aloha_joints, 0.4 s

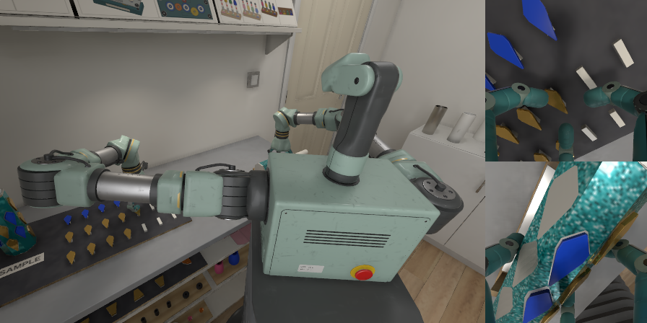R joints 98 -2 -115 56 -96 93 -14, 575 20 71, -5 -5 -100, -77 -64 7, 83, tips 0 -59 147, 39 25 146, -37 24 146. L joints 56 101 -72 108 -114 88 -78, 281 575 49, 0 -1 -100, 50 -87 1, 43, tips 0 30 133, 25 -15 133, -26 -15 132. Torso joints 328. Base. Camera -335 196 659, 84 0 -54, 3 -100 5
[0.982, 1.769, -1.253, 1.890, -1.989, 1.530, -1.362, 0.30, 0.000, 0.030, 0.133, 0.025, -0.015, 0.133, -0.026, -0.015, 0.132, 1.717, -0.041, -2.001, 0.984, -1.671, 1.628, -0.242, 0.59, 0.000, -0.059, 0.147, 0.039, 0.025, 0.146, -0.037, 0.024, 0.146, 0.328, 0.000, 0.000, 0.000]

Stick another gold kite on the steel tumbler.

[0.963, 1.783, -1.334, 1.839, -1.949, 1.407, -1.298, 0.30, 0.000, 0.030, 0.132, 0.026, -0.015, 0.132, -0.025, -0.015, 0.132, 1.717, -0.042, -2.001, 0.982, -1.670, 1.629, -0.244, 0.48, 0.000, -0.046, 0.147, 0.032, 0.015, 0.145, -0.031, 0.014, 0.145, 0.328, 0.000, 0.000, 0.000]
